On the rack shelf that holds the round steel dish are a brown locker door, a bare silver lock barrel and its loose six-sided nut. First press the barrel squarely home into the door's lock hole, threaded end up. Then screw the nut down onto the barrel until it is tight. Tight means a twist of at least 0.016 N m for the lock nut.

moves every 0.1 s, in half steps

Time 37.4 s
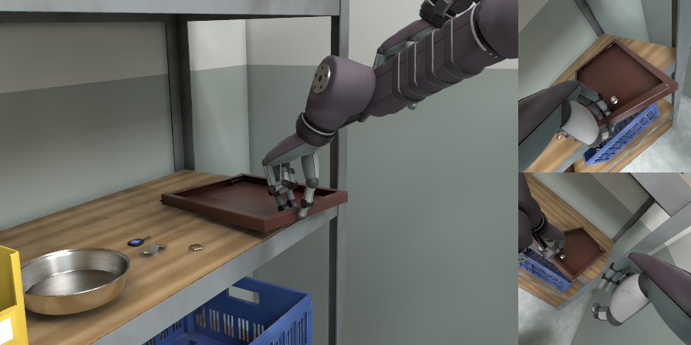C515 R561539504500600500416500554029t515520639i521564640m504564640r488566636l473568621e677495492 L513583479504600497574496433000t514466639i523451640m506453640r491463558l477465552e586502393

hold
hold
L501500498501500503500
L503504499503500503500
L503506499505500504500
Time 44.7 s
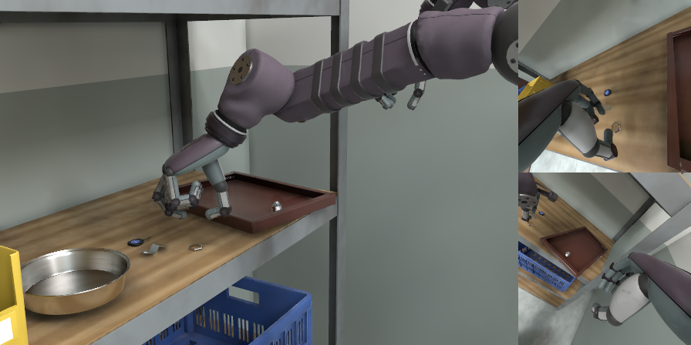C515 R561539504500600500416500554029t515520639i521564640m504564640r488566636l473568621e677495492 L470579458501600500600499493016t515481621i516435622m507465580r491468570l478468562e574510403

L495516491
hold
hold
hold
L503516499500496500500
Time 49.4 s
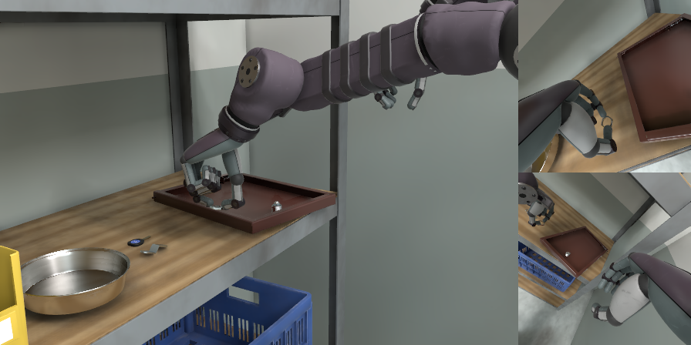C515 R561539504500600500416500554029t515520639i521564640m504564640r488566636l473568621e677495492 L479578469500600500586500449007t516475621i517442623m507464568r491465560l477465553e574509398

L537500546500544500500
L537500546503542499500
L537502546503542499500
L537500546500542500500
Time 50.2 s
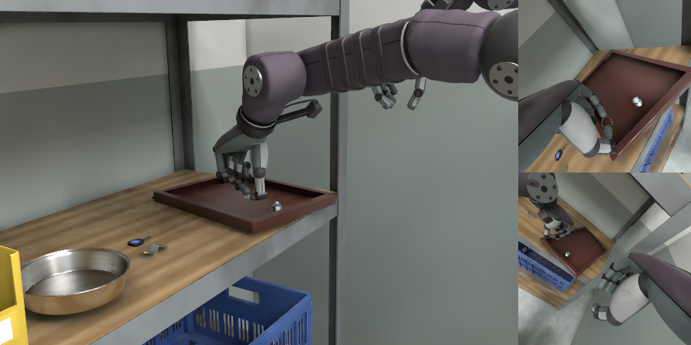C515 R561539504500600500416500554029t515520639i521564640m504564640r488566636l473568621e677495492 L492578485500600500547500412007t516475621i517442623m507464568r491465560l477465553e569513397

L536500545500542500500
L537500546500542500500
L537500546500542500500
L536500543501542498500
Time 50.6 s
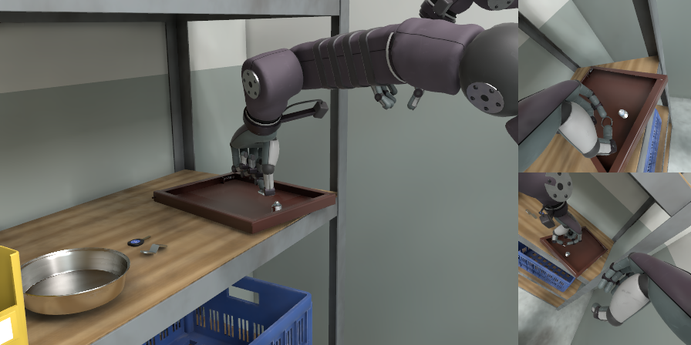C515 R561539504500600500416500554029t515520639i521564640m504564640r488566636l473568621e677495492 L499579493500600500522500403007t516475621i517442623m507464568r491465560l477465553e564518400

L532502537501536498500
L525502528502528501500
L515500515502516501500
hold
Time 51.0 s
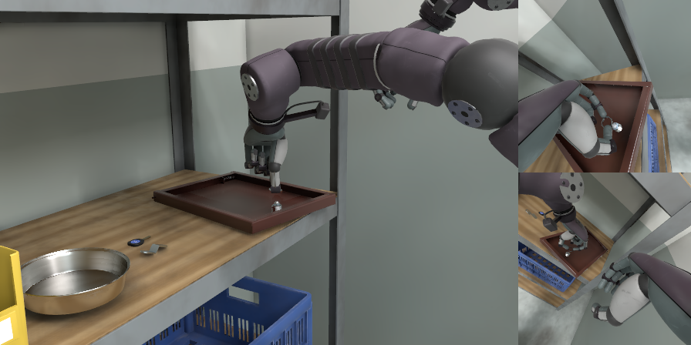C515 R561539504500600500416500554029t515520639i521564640m504564640r488566636l473568621e677495492 L503579499500600500504500400007t516475621i517442623m507464568r491465560l477465553e561521403

hold
L502498501
hold
L503500499
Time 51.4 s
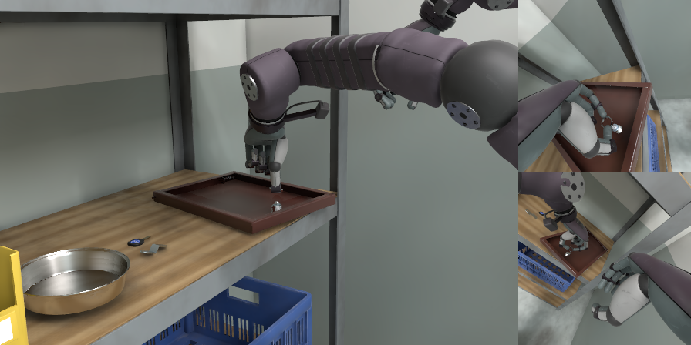C515 R561539504500600500416500554029t515520639i521564640m504564640r488566636l473568621e677495492 L503579499500600501503501400007t516475621i517442623m507464568r491465560l477465553e561521403

L502508496
L502518494
L502526494
L502526496
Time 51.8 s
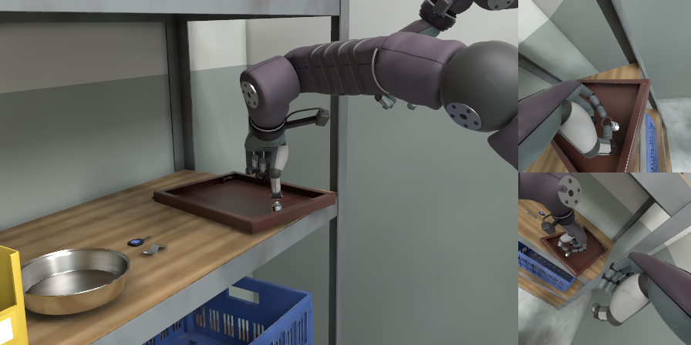C515 R561539504500600500416500554029t515520639i521564640m504564640r488566636l473568621e677495492 L504582499500600500503500400007t516475621i517442623m507464568r491465560l477465553e561522402

L503522497
L503518499
L503514499
L503510499
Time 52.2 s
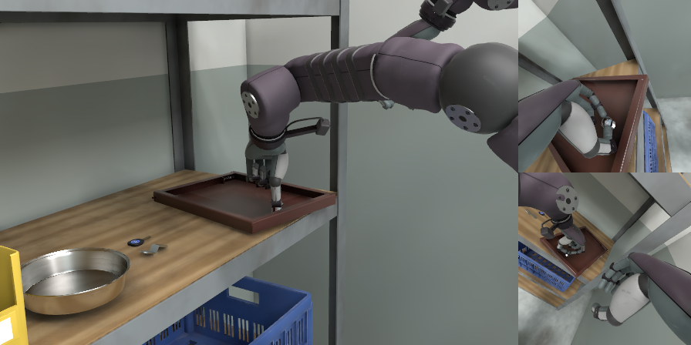C515 R561539504500600500416500554029t515520639i521564640m504564640r488566636l473568621e677495492 L504586498500600501503501400007t516475621i517442623m507464568r491465560l477465553e560522402

L503506499
hold
Li501505497m500499499r500499499
hold
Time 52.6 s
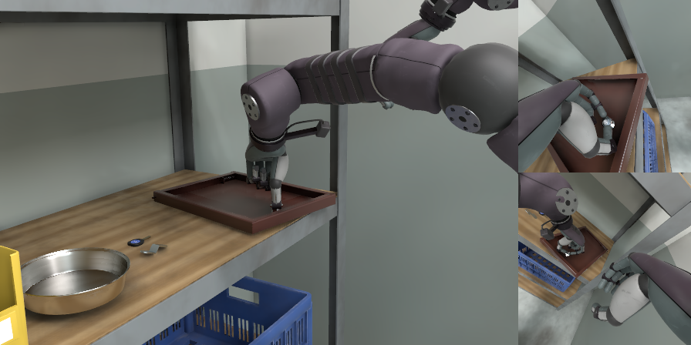C515 R561539504500600500416500554029t515520639i521564640m504564640r488566636l473568621e677495492 L504587498500600501503501400007t516475621i517442623m507463568r491465559l477465553e560522402

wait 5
L503502499
L503502499500502500500
L503502499500516500500
L503502499500530500500
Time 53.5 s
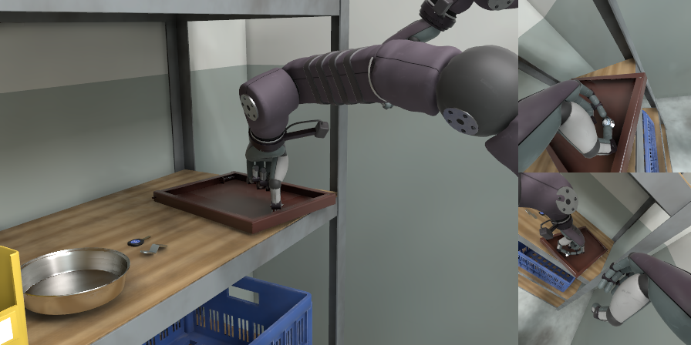C515 R561539504500600500416500554029t515520639i521564640m504564640r488566636l473568621e677495492 L504587498500600500498500400007t516475621i517442622m507463567r491464559l477465553e560523402

L503502499500538500500
L503502499500542500500
L503502499500542500500
L503502499500542500500
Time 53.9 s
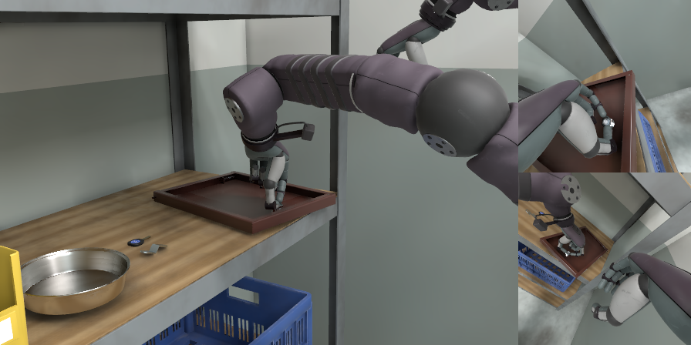C515 R561539504500600500416500554029t515520639i521564640m504564640r488566636l473568621e677495492 L504587498500600501476500403007t516475621i517442622m507463567r491464559l477465553e555529405

L503500499498542499500
L503500499498540499500t499499500i500504499
L503500499500528500500t500499500i500501500
L503500497500514500500t500501500i500499500
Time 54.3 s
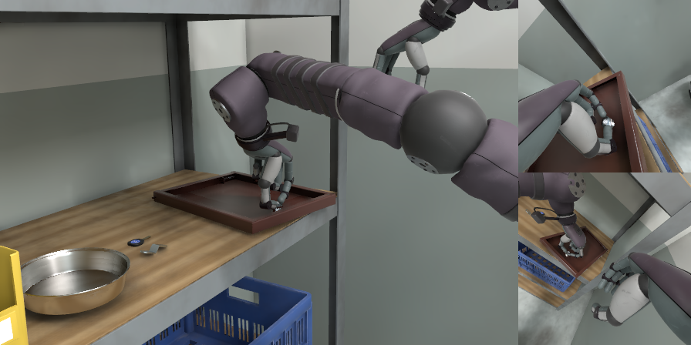C515 R561539504500600500416500554029t515520639i521564640m504564640r488566636l473568621e677495492 L504587498500600500455500411007t516475622i516442622m507463567r491464559l477465553e552535410

Lt500504500i500497500
L503500499t500506500i500495500
hold
Lt499502500i499497500m500501505r500502505l500502504
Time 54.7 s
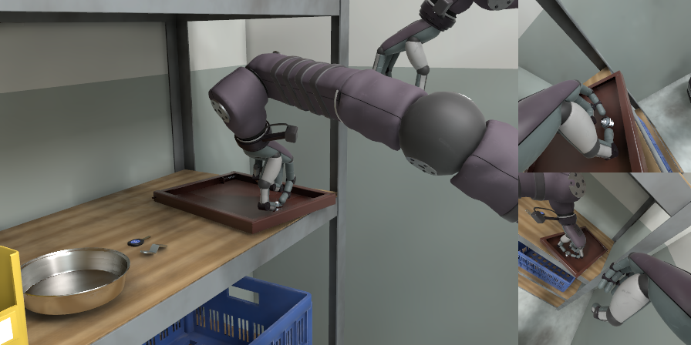C515 R561539504500600500416500554029t515520639i521564640m504564640r488566636l473568621e677495492 L504587498500600500453500412016t516480621i517437622m507463568r491464559l478465553e552536411

Lm500502508r500502506l500503506
Lm500501509r500501507l500502506
Lm500500506r500502506l500501505
Lm500500504
